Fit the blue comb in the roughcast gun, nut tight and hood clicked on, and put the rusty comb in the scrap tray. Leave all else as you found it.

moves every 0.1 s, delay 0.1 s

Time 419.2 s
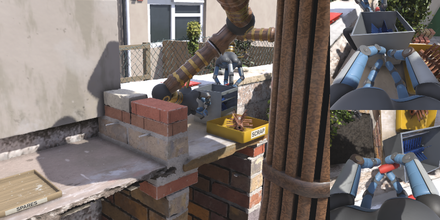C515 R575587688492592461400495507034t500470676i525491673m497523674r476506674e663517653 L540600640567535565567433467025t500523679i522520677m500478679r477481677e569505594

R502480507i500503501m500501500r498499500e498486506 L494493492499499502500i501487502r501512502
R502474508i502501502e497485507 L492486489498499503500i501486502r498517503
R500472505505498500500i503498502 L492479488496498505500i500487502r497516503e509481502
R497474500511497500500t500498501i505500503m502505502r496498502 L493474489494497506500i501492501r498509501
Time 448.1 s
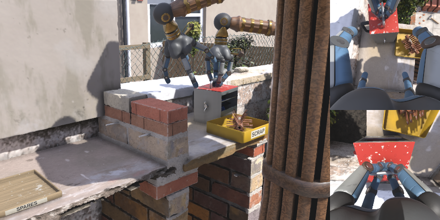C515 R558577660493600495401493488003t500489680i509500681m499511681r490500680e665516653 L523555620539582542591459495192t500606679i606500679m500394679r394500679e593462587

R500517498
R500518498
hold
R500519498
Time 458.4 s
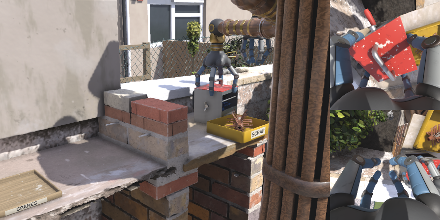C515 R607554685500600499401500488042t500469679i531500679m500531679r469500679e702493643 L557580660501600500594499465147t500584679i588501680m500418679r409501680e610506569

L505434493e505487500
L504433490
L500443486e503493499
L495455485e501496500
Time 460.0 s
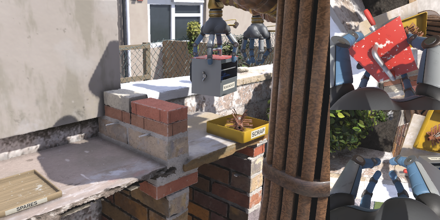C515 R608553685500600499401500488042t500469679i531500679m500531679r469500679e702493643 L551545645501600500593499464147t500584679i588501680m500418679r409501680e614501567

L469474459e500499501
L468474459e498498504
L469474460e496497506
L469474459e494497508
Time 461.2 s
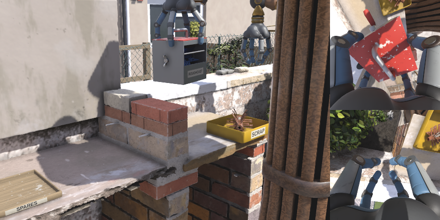C515 R608553684500600499401500488042t500469679i531500679m500531679r469500679e702493643 L507522591502600500593499462146t500584679i588500680m499418679r409501680e607469578

L460492461500503501500e470480523
L460493462500502501500e465490525
L460493462500502502500e462491524
L460492461500503502500e456490524
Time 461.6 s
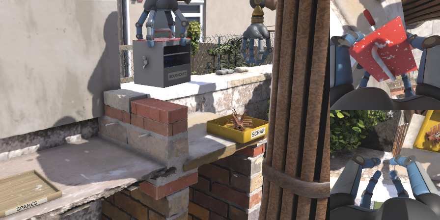C515 R607553684500600499401500488042t500469679i531500679m500531679r469500679e702493643 L492522577502600500591499459146t500584679i588500680m499418679r409501680e595463586

L461493461500503501500e452488523
L461493461500503501500e448489521
L461493462500503501500e445489518
L460493462500502501500e441488515
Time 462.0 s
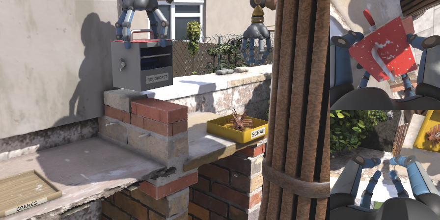C515 R607553684500600499401500488042t500469679i531500679m500531679r469500679e703493643 L474521560501600500589499454146t500584679i588500680m499418679r409501680e573458597

L460494462501502501500e440487512
L461494462501503501500e440488508
L461493462500503501500e439489503
L462494462500503501500e441491500
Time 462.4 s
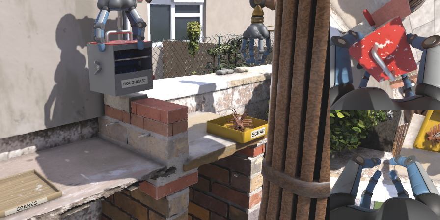C515 R607553684500600499401500488042t500469679i531500679m500531679r469500679e703493643 L455522541502600500586498450146t500584679i588500680m499418679r409502680e537452602

L467499463
L474506464501502502500e450511497
L482515465e457518497
L490524465e462516495
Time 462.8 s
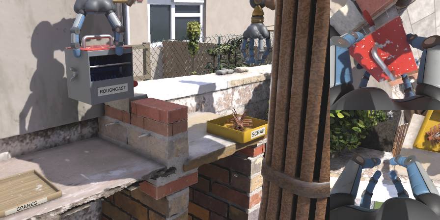C515 R607553684500600499401500488042t500469679i531500679m500531679r469500679e703493643 L443526527501600500585499447146t500584679i588500680m499418679r409502680e518453601

L497531467e468517495
L500534469e470521494
L502534473e475520494
L501532478e480518495
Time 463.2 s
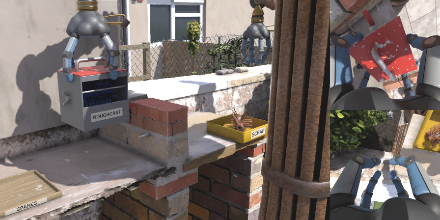C515 R607553684500600499401500488042t500469679i531500679m500531679r469500679e703493643 L441545512501600500585499447146t500584679i588500680m499418679r409502680e498464597

L501530484e485517496
L501528488e489522497
Re497502502 L502527493e495522498
L502526497e499513500
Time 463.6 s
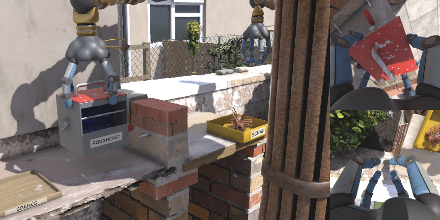C515 R607553684500600499401500488042t500469679i531500679m500531679r469500679e703493643 L441560507501600500585499447146t500584679i588500680m499418679r409502680e492473596

L501525499e499512499
L501524500e500514499
L501522499e501515499
L501519499e501513499
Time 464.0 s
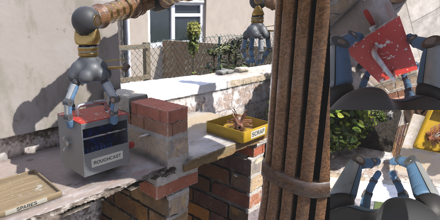C515 R607553684500600499401500488042t500469679i531500679m500531679r469500679e703493643 L441576507501600500585499447146t500584679i588500680m499418679r409502680e491484594

L501513499e501508500
L502508499e501504500
L501502499e501502500
L501498499e501500500
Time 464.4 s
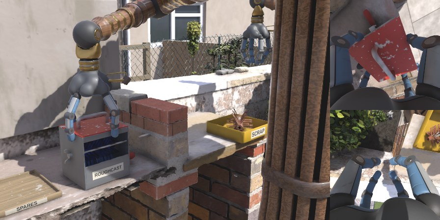C515 R607553684500600499401500488042t500469679i531500679m500531679r469500679e703493643 L442583507501600500585499447146t500584679i588500680m499418679r409502680e491488594

L501497500e502498501
L501497500500500500500e503497502
Le503498502
hold
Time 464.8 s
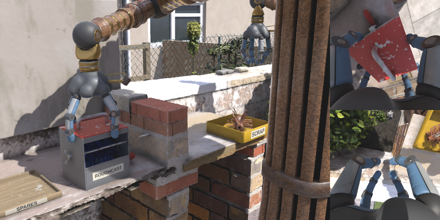C515 R607553684500600499401500488042t500469679i531500679m500531679r469500679e703493643 L442584507501600500585499447146t500584679i588500680m499418679r409502680e491488594

L500494499
hold
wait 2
L501493499
hold
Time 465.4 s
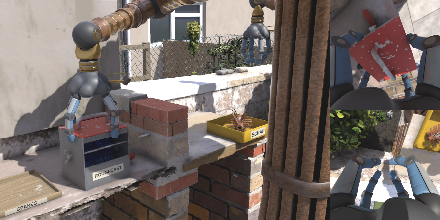C515 R607553684500600499401500488042t500469679i531500679m500531679r469500679e703493643 L442583507501600500585499447147t500584679i588500680m499418679r409502680e491488594

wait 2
R500499497t500501500i499500500m500499500r501500500 Lt500459495i439500490m501560486r563498491
R493499491501501500500t500506500i495500500m500495500r506500500 L500500499t500480500i470500500m500531498r531499501
R485499482 Lt500501500i500500501m500500501r500500501
R476500472500502500500t500501499i499500499m500498499r502500499 Li501500500m500499500r499500500
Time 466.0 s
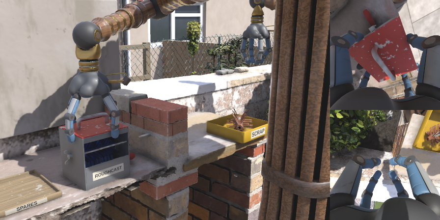C515 R605553682500600500401500488036t500473679i528500679m500529679r472500679e701494644 L442583507501600500585499447148t500585679i589500680m499417679r408502680e491489593

R468500464500504500500t500504498i494500497m500493497r507500497e480505512 L500499499t500501500i501500500m500499500r499500500
R466499461500504500500t500501500i498500500m500498500r501500500e476503514 L500495500t500501500i501500500m500499500r499500500
R466498460500504500500e475505514 L500489500t500502500i503500500m500498500r498500500
R466498460500504500500e473503515 L500480500t500511500i510500500m501489500r491499500
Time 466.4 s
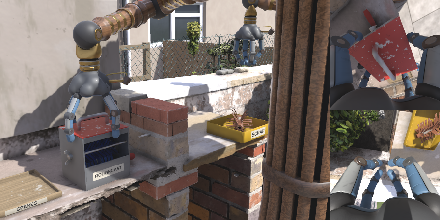C515 R591553666500600501400501494029t500476678i525500678m500524678r476500678e692496649 L442582507500600500585500447154t500588679i591500680m499415679r405502680e491487594

R466498461499503500500e470484519 L501473499t500517499i515500500m501483500r483498499
R467499461499503500500e469484518 L501471499t500516499i514500499m501484499r487498499
R467500461500504501500e465497515 L500472499t500507499i507500499r495499499
R468502463500504501500 L500477498i501500499r501500500
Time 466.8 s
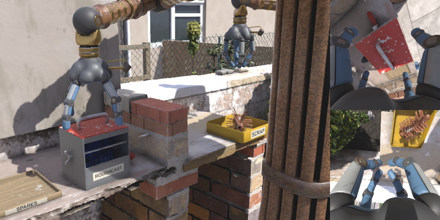C515 R577553649501600501400501500030t500475679i525500679m500525679r475500679e678492657 L442570507500600500585500447188t500606678i607500680m500398679r389500679e492479595

R470507465499503500500 L501481496t500498500i498500499m500498500r503500500
R475518471499502500500 L509478487r504500500
R480530476 L518472478r504500500e490484496
R484538480500500501500 L522469474e488481495
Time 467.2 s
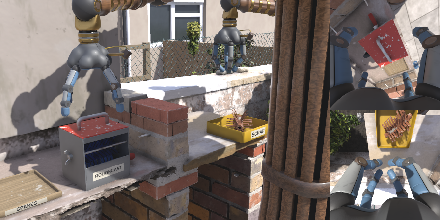C515 R564560635501600500400501504030t500475679i525500679m500525679r475500679e663498660 L444560504500600500585500447190t500605678i605500679m500395679r394500679e489474594

R487541483 L521472475
R490535487 L513483484
R493525490
R497513495
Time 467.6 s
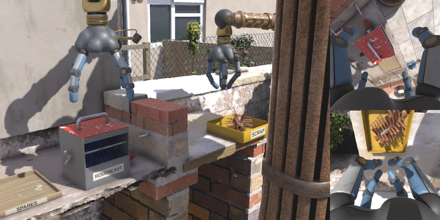C515 R559576628501600500400501504030t500475679i525500679m500525679r475500679e657508658 L452550496500600501585500447190t500605678i605500679m500395679r395500679e485469592

hold
hold
hold
hold
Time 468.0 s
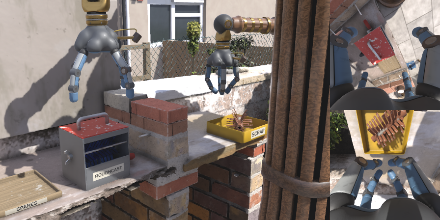C515 R558579628500600500400500504030t500475679i525500679m500525679r475500679e657509658 L451550496501600500585500447190t500605678i605500679m500395679r395500679e485469592

hold
R501499500 L501500499
hold
R501499500
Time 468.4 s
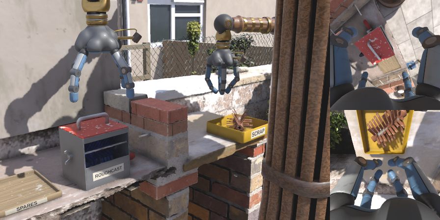C515 R558578628500600500400500504030t500475679i525500679m500525679r475500679e658509658 L451551496501600500585499447190t500605678i605500679m500395679r395500679e485469592

hold
hold
R500508499e499500501
R500517499e499506499
R501527499e501514495
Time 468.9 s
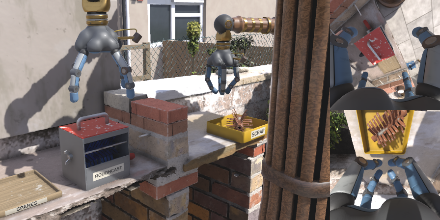C515 R558581628500600500400500504030t500475679i525500679m500525679r475500679e658510657 L452551496501600500585500447190t500605678i605500679m500395679r395500679e485470592

R501534498e502518493
R501537498e501518493
R501537499e501517493
R501534499500501501500e501515493
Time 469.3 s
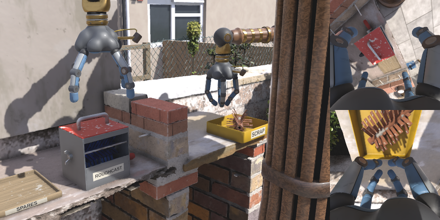C515 R558597628501600500400501504030t500475679i525500679m500525679r475500679e658517654 L452551496501600500585500447190t500605678i605500679m500395679r395500679e485470592

R501530498
R501523499
R500516499
R500511499
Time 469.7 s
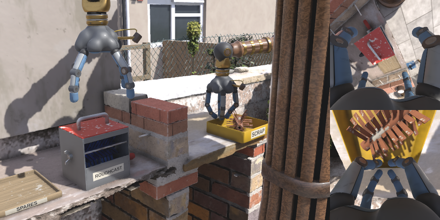C515 R558609628500600500400500505030t500475679i525500679m500525679r475500679e658523652 L452551496501600500585500447190t500605678i605500679m500395679r395500679e485470592

R501507499
R501503499
hold
hold
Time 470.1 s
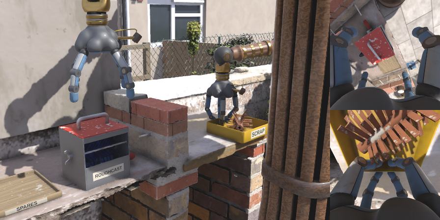C515 R559612628500600500400500505030t500475679i525500679m500525679r475500679e659524651 L451551496501600500585500447190t500605678i605500679m500395679r395500679e485470592

Rt500505500i495500500m500495500r505500500
hold
Rt500505500i495500500m500495500r505500500
Rt500505500i495500500m500494500r506500500
Rt500505500i495500500m500495500r505500500
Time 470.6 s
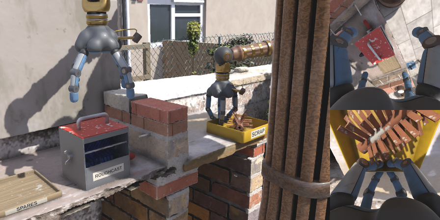C515 R559612628500600500400500505020t500481679i520500679m500520679r480500679e659524651 L452551496501600500585500447190t500605678i605500679m500395679r395500679e485470592

Rt500505500i495500500m500494500r506500500
Rt500505500i494500500m500499500r502500500
Rt500505500i494500500m500499499r501500499
Rt500505500i494500500m500500499
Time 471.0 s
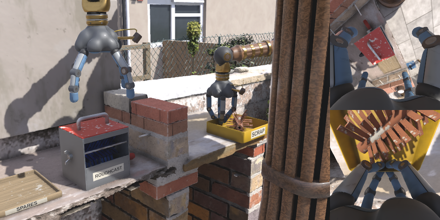C515 R558612628500600500400500505010t500487679i514500679m500517680r484501680e659524651 L451551496501600500585500447190t500605678i605500679m500395679r395500679e485470592

Rt500500499i493500499
Rt500504497i493500496m500494497r507499497
Rt500512493i483499489m501483491r517499491
Rt500519489i474500481m501473483r527499483
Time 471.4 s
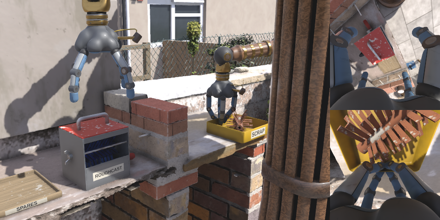C515 R559612628500600500400500505009t500488679i511500680m499517679r484501679e659524651 L452551496501600500585500447190t500605678i605500679m500395679r395500679e485470592

Rt500521487i470499478m501472482r528499481
Rm502474482
Ri472499480r526498482
R498499501m503475483
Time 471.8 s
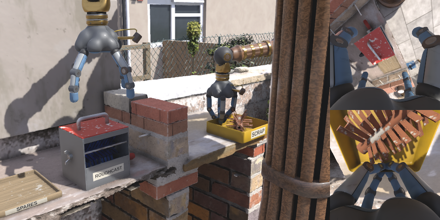C515 R559612628500600500400500505002t500491678i510501679m498513678r487502678e659524651 L451551496501600500585500447190t500605678i605500679m500395679r395500679e485470592

R495499505
R491498510
R488498514
R486499516
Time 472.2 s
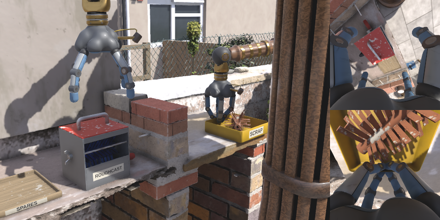C515 R555612631500600500400500505002t500491678i510501679m499513678r487502678e655523652 L452551496501600500585500447190t500605678i605500679m500395679r395500679e485470592

R485499516r526497482
R487498514
R491498511
R494498507
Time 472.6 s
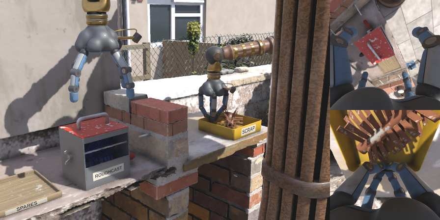C515 R550612637500600499400500505002t500491678i510501679m499513678r487502678e651523653 L451551496501600500585499447190t500605678i605500679m500395679r395500679e485470592

Rt500520487m504475484r526496483
hold
hold
Rt500510494i485499491m502487493r513498492
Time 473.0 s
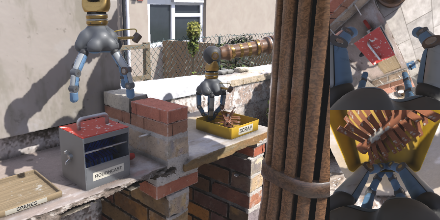C515 R548612639500600500400500505002t500491678i510501679m499513678r487502678e650523653 L451551496501600500585500447190t500605678i605500679m500395679r395500679e485470592

Rt500501500i499500500m500500499r500500499
Rt500499500i501500500m500501500r499500500
Rt500499499i501500499m500501499r499500499
Rt500498499i502500499m501501499r499499499
Rt500498499i502500499m501502499r498499499
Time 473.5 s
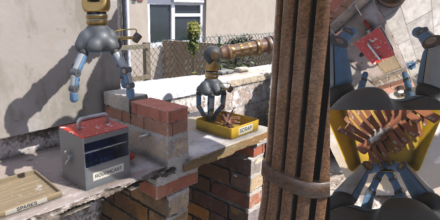C515 R548612639500600500400500505008t500488679i513501679m498516678r484502678e650523653 L451551496501600500585500447190t500605678i605500679m500395679r395500679e485470592

Rt500490500i509500500m501509500r491499500
Rt500488500i510500500m502512501r488498501
Rt500491500m501508501r492499501
Ri505499500m501502501r498499501
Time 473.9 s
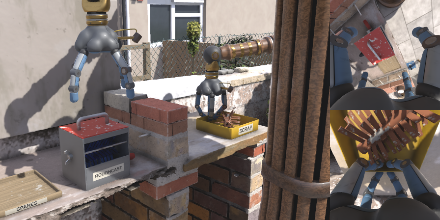C515 R548612639500600500400500505029t500477678i522501679m500526678r475501678e650523653 L451551496501600500585500447190t500605678i605500679m500395679r395500679e485470592

R501496499e497495503
R501488499m500498500
R500478500t500500501r501500500
R500469499m500499500
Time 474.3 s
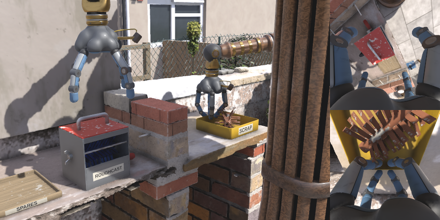C515 R548607639500600500400500505029t500476678i524500679m500524678r476500679e650520654 L451551496501600500585499447190t500605678i605500679m500395679r395500679e485470592

R500464499
R501463499
R501464499e498481507
R500464500e498479508
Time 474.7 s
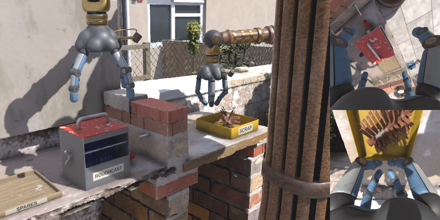C515 R548591639499600500400499505028t500476679i524500679m500524679r476500679e651512657 L452551496501600500585499447190t500605678i605500679m500395679r395500679e485470592

R500468499
R500476499
R500480499
R501481499
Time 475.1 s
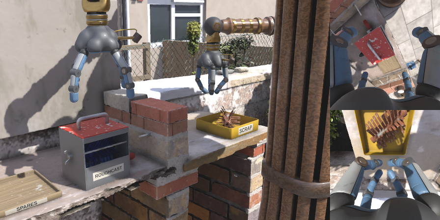C515 R548580639500600500400500505028t500476679i524500679m500524679r476500679e651507659 L451551496501600500585499447190t500605678i605500679m500395679r395500679e485470592

R501477500
R501470499
R500464499e496479506
R500462499
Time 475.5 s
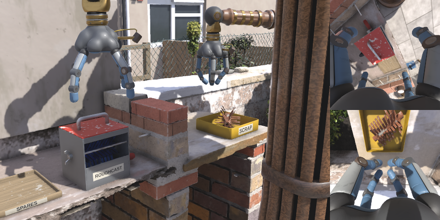C515 R548568639499600500400499505028t500476679i524500679m500524679r476500679e651503660 L452551496501600500585500447190t500605678i605500679m500395679r395500679e485470592

R500467499
R500475499
R501485499
R501494499
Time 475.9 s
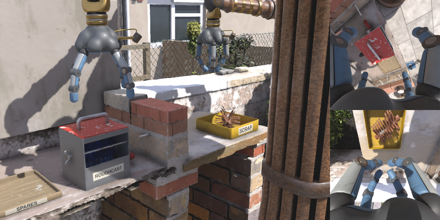C515 R548555639499600500400499505028t500476679i524500679m500524679r476500679e650495662 L451551496501600500585500447190t500605678i605500679m500395679r395500679e485470592

hold
hold
hold
hold
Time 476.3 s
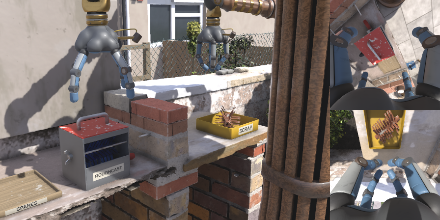C515 R548555639500600500400500505028t500476679i524500679m500524679r476500679e649494663 L451551496501600500585500447190t500605678i605500679m500395679r395500679e485470592

hold
hold
hold
hold
